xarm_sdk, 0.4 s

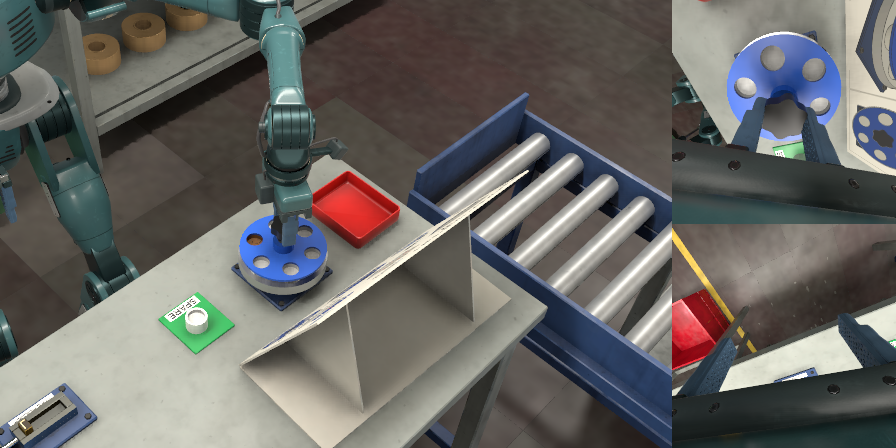R 394 -134 170, 0 0 -100, 0 100 0, 110. L 571 285 108, 0 0 -100, 96 -28 0, 38. Base. Camera 1363 -247 1151, -53 43 -73, 56 83 7
right.set_servo_cartesian([394.3, -134.3, 170.5, -180.0, 0.0, -180.0])
right.set_gripper_position(850)
left.set_servo_cartesian([571.5, 285.4, 108.2, -179.8, 0.1, 74.0])
left.set_gripper_position(292)
base.move(0.0, 0.0, 0.0)

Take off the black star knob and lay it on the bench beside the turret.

right.set_servo_cartesian([394.3, -134.2, 170.5, -180.0, 0.0, -180.0])
left.set_servo_cartesian([562.8, 270.7, 131.8, -179.8, 0.1, 70.4])
left.set_gripper_position(199)
